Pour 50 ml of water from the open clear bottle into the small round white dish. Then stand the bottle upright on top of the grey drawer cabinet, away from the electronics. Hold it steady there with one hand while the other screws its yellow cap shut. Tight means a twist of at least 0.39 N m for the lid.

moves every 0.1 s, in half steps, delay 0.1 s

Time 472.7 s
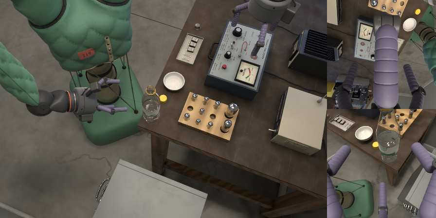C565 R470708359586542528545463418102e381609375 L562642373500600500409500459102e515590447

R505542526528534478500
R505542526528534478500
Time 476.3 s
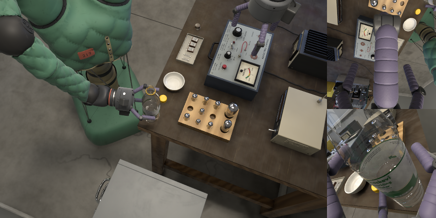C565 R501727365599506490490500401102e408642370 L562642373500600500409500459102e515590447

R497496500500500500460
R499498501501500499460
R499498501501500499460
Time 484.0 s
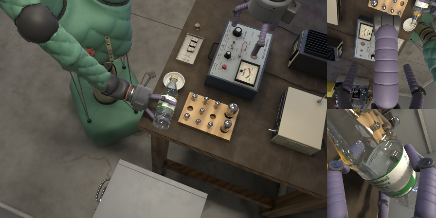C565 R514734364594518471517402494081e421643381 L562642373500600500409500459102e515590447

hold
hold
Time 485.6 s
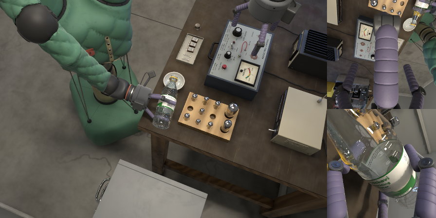C565 R514734364594517471516401495081e421643381 L562642373500600500409500459102e515590447

hold
hold
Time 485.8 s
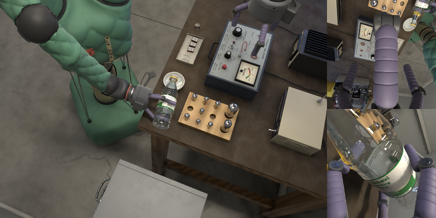C565 R514734364594517471516401495081e421644381 L562642373500600500409500459102e515590447

hold
hold
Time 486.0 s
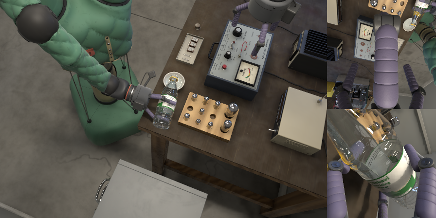C565 R514734364594517471516401495081e421644381 L562642373500600500409500459102e515590447

R496494501499500501500
hold
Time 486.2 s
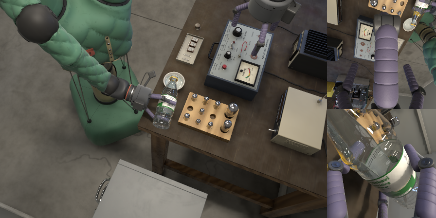C565 R514734364594517471516401495081e421644381 L562642373500600500409500459102e515590447

hold
hold
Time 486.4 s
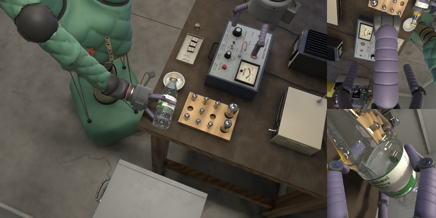C565 R514734364594517471517402496081e421643381 L562642373500600500409500459102e515590447

hold
hold
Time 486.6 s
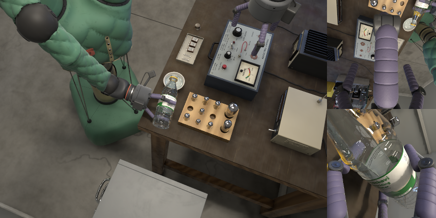C565 R514734364594517471517402496081e421643381 L562642373500600500409500459102e515590447

hold
hold
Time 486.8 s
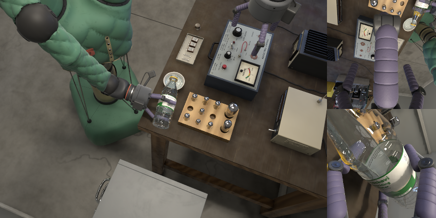C565 R514734364594517471517402496081e421643381 L562642373500600500409500459102e515590447

hold
hold
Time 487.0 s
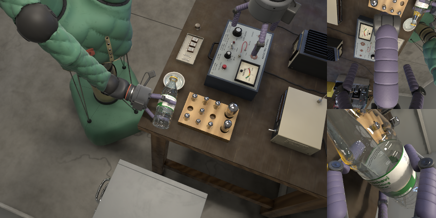C565 R514734364594517471517402496081e421643381 L562642373500600500409500459102e515590447

hold
hold
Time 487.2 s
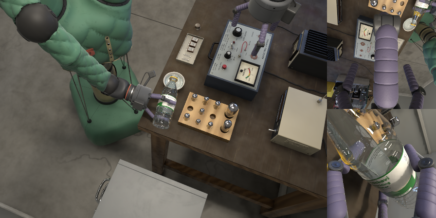C565 R514734364594517471517402496081e421643381 L562642373500600500409500459102e515590447

hold
hold
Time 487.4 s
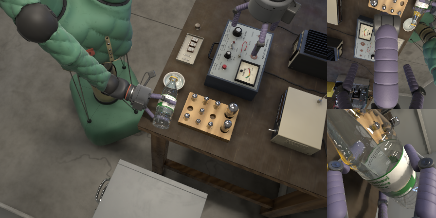C565 R514734364594517471517402496081e421643381 L562642373500600500409500459102e515590447

hold
hold
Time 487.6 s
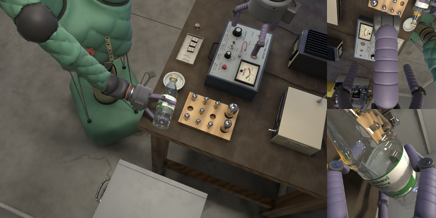C565 R514734364594517471517402496081e421643381 L562642373500600500409500459102e515590447

R499500501501500499500
R499502501506500497500
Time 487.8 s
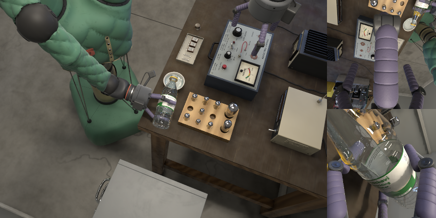C565 R514734364594517471517402496081e421643381 L562642373500600500409500459102e515590447

R499506501510500496500
R499506501513500496500
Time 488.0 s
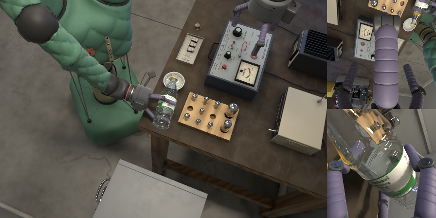C565 R514734364594517471516402495081e421644381 L562642373500600500409500459102e515590447

R497506503514500497500
R497504503511500497500
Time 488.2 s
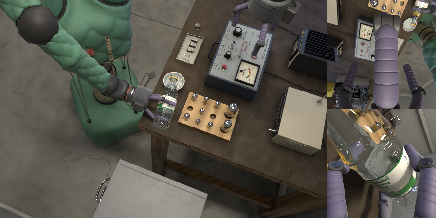C565 R514735364595517472515402490081e421644381 L562642373500600500409500459102e515590447

hold
R497498500504500499500
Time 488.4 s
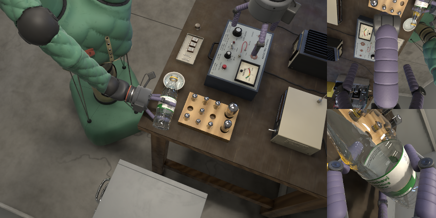C565 R514736364595518473515402488081e421645380 L562642373500600500409500459102e515590447

R497496500
hold
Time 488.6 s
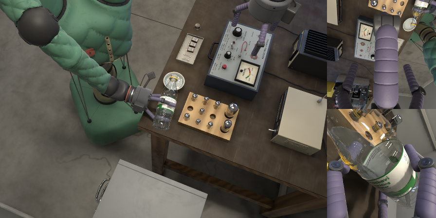C565 R514736364595518473514402486081e421645380 L562642373500600500409500459102e515590447

hold
hold
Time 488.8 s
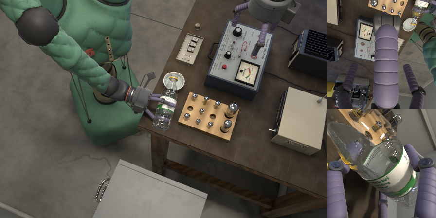C565 R514736364595518473514402486081e421645380 L562642373500600500409500459102e515590447

R494490497504500499500
R492486491510500496500 L496498501
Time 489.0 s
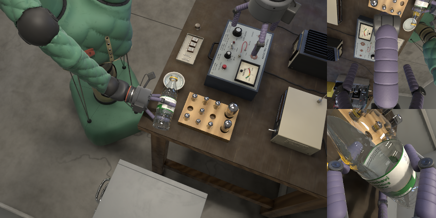C565 R514736364595518473514402486081e421645380 L562642373500600500409500459102e515590447

R485474481520502495500 L491502503500496500500
R480466474530502490500 L486510503500490500500
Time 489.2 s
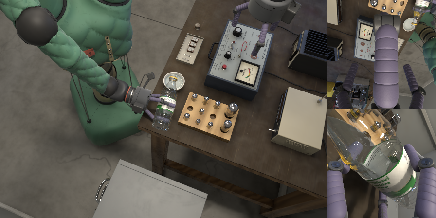C565 R513735364595517473513402483081e421644380 L562642373500600500409500459102e515590447

R475456466538504488500 L474524505500478500500
R472450463544502485500 L465538507500468500500
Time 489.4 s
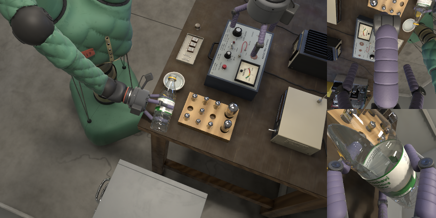C565 R512733361595517474511404474081e419643379 L561643373500600500410500456102e514590447

R469448460547504485500 L455550508500458500500
R468448459547502485500 L449558508500454500500
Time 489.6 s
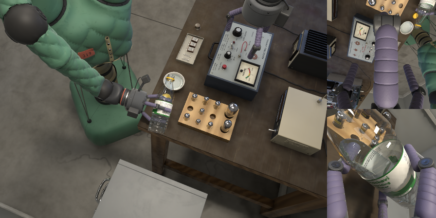C565 R510729358595517475506408462081e416640377 L558647374500600500414500448102e514589449

R468452456547504485500 L446560508500452500500
R468456453547504485500 L446562508499450499500
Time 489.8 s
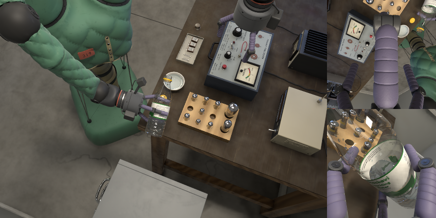C565 R507725355596516477502414450081e413637376 L554652374500600500422500437102e513588451

R464464449547504485500 L446562508500450500500
R461470443547504485500 L446564508500450500497
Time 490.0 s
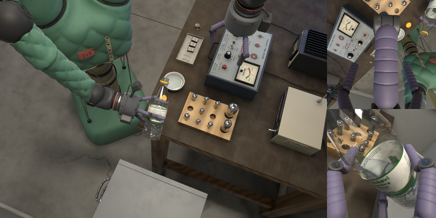C565 R505722351596515478498421439081e409635374 L550657375500600500432500427102e512587453

R455480437547502485500 L446564508500450500500
R452488432547502485500 L446566508500450500493
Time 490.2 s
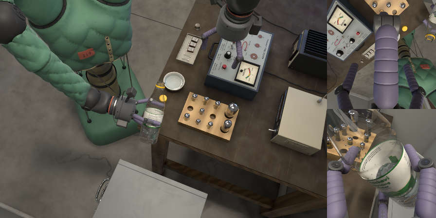C565 R502720346597514479494430429081e406633372 L546663375500600500443500418102e511586454

R448496427547504485500 L446568508500450500500
R447502423545504486500 L448570509500450500493
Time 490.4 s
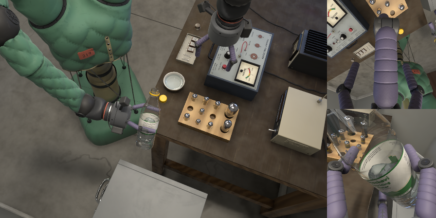C565 R499719342597513480492438422081e403634370 L543667375500600500452500413098e510586455

R444506420545504486500 L448572509500450500500
R444508420545504486500 L448572509500450500495
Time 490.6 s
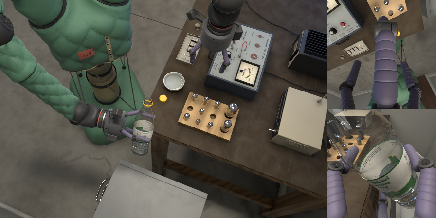C565 R494720334597511480488452413081e399635367 L538674376500600500468500405091e509586455

R443512419547504485500 L449574508500450500500
R444518420547504485500 L449576508500452500494
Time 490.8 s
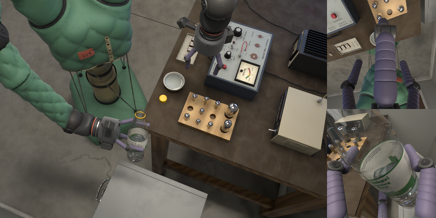C565 R490721328598510481485464408081e396638364 L534680377500600500481500402086e509586454

R446538422547504485500 L449578508500450500500
R450562426544504488500 L449578508499450501493
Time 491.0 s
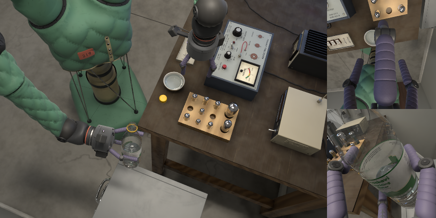C565 R485723321598508481483477404081e393641362 L530687377500600501495501400080e509587453

R458594440535504490500 L450580509497450500500
R471616456526504492500 L450580509499450499494
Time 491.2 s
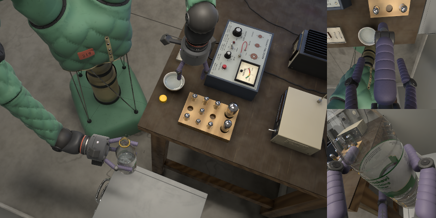C565 R482726317598507481482487402081e390646359 L527692378500600501506501400073e509588452

R482632476516502496500 L448586509500450500500
R492638489 L445594509500452500500
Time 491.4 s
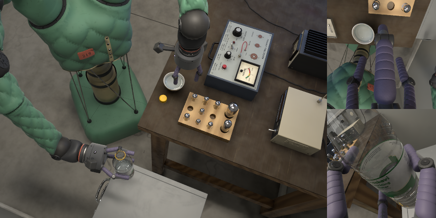C565 R479738311598506481481498402081e389656357 L522700378500600500523500403067e509589450

R494640497503502500500 L442606509499454501500
R499636501 L439616509500460500500
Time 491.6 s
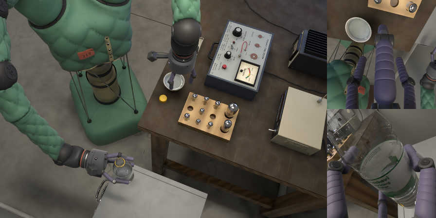C565 R478749310598506482482500402081e390667356 L518708379500600500536500407067e509591448

R499620504 L442618509500466500500
R500600503 L445612509500474500497
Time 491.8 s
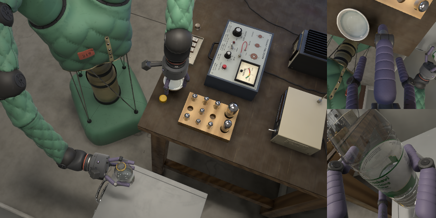C565 R478761310598505481481500402081e391679357 L513718379500600501546500411067e509595444

R500574503 L458588508497482500500
R500554503 L470562507497488500500
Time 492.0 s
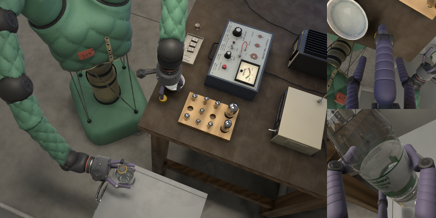C565 R478767310598505481481500402081e392688359 L510725380500600501552501414067e509599439

R500530503 L483532506
hold
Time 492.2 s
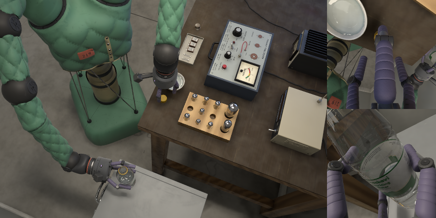C565 R478773310598505481481500402081e393694360 L507731380500600500555500416064e509603436

L497502503
hold
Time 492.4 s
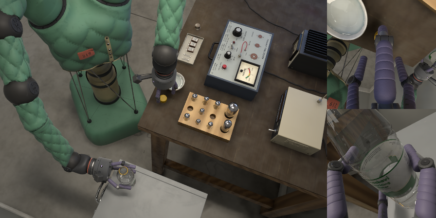C565 R478775310598506481481500402081e393696361 L506733380500600500556500417064e509604435

hold
hold
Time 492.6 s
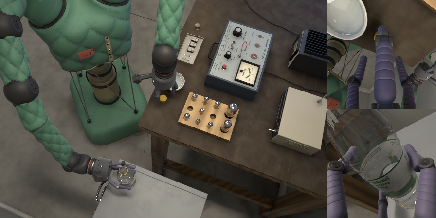C565 R478775310598506481481500402081e393696361 L506733380500600500556500417064e509604435

hold
hold
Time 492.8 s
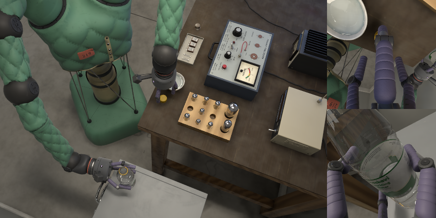C565 R478775310598506481481500402081e393696361 L506734380500600500556500417064e509604435

hold
L497494503
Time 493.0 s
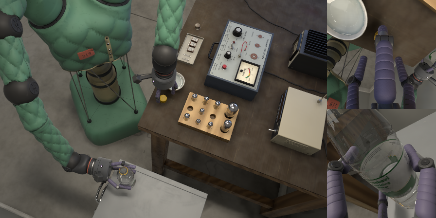C565 R478775310598506481481500402081e393696361 L506734380500600500556500417064e509604435

hold
hold
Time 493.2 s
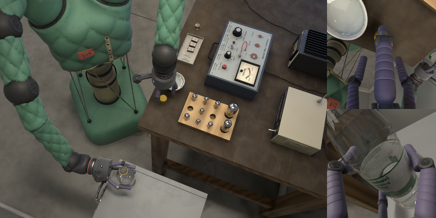C565 R478775310598506481481500402081e393696361 L506733380500600500556500417064e509604435

L500496503
hold
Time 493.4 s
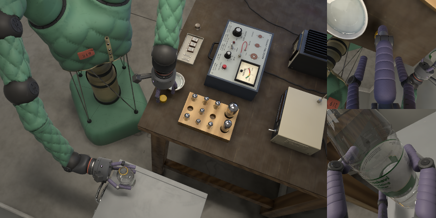C565 R478775310598506481481500402081e393696361 L506733380500600500556500417064e509603435

hold
R499498501 L500506503
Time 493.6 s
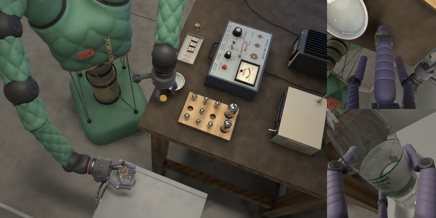C565 R478775310598506481481500402081e393696361 L506733380500600500556500417064e509603435

R499500501 L501518501
R499502501 L503534503
